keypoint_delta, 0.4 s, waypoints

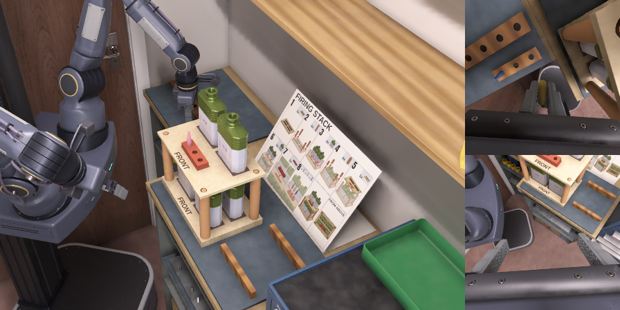R -275 860 847, 21 84 50, 93 0 -38, 110. L -123 1128 1421, 2 100 0, -10 0 -99, 13. Base. Camera 1300, 1 67 74, 100 -1 0

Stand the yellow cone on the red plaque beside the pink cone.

R500500500500500500500500500 L469381413494499506502499496 B500500500
